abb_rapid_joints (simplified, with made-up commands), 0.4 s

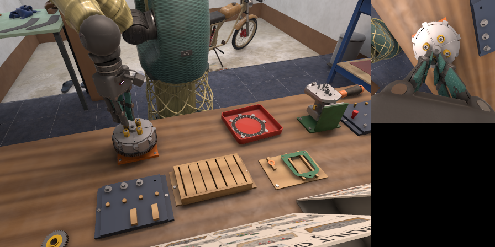R joints 154 35 18 104 -43 -65 161, 707 -343 115, 0 1 -100, 70 -72 -1, 15. Torso joints 457. Base. Camera 1266 -307 529, -73 19 -65, 29 96 -4
MoveAbsJ [153.8,34.6,17.8,103.6,-43.0,-64.5,160.6], v10, fine, tool0;
g_MoveTo 15.0;
Set_torso [456.6];
Set_base [0.0,0.0,0.0];

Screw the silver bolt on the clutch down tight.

MoveAbsJ [150.8,41.0,26.3,103.2,-50.4,-71.0,123.2], v100, fine, tool0;
